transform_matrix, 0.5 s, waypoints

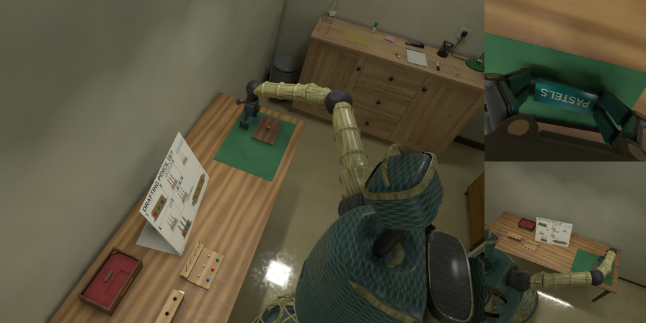R 662 -897 8, 0 0 -100, -8 -100 0, 112. Base. Camera 351 550 1315, 14 -65 -74, -93 -34 13
matrix: 0.997 -0.084 -0.001 0.662 -0.083 -0.997 0.001 -0.897 -0.001 -0.001 -1.000 0.008; gripper: 0.112
base: 0.000 0.000 0.000

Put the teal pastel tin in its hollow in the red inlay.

matrix: 0.997 -0.083 0.000 0.663 -0.083 -0.997 0.001 -0.897 0.000 -0.001 -1.000 0.008; gripper: 0.086
